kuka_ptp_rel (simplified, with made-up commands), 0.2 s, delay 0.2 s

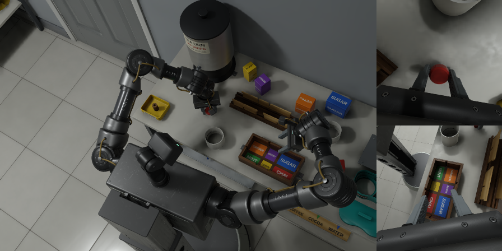R joints -25 128 29 117 -44 55 -132, 397 -311 919, -19 50 -85, 93 36 0, 50. L joints 119 4 -124 103 -54 22 38, 495 62 768, 0 0 -100, -52 86 0, 40. Torso joints 511. Base. Camera -293 -564 2540, 34 34 -88, 44 -88 -17

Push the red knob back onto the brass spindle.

R: PTP_REL {A1 0.07, A2 -0.06, A3 -0.01, A4 0.08, A5 -0.02, A6 -0.03, A7 0.01}
L: PTP_REL {A1 1.29, A2 0.26, A3 0.66, A4 0.11, A5 -0.54, A6 1.31, A7 -0.03}
L: GRIP(0.0)
